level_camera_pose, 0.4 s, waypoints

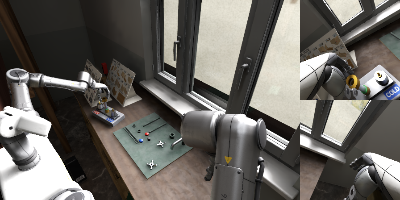R 194 466 308, 0 100 1, 96 0 27, 104, tips 9 -10 133, 25 112 135, 7 113 135, -11 113 131. L -380 730 1094, -3 100 -1, -64 -3 -77, 34, tips 14 -24 134, 26 -74 135, 7 -76 135, -11 -46 60. Base. Camera 1690, -3 57 82, 100 5 0
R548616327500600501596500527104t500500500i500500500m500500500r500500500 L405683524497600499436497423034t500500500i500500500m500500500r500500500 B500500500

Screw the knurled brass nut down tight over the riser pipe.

R548617327500600501596500527104 L405685524498600499436498423020t501486497i499507498m500507498
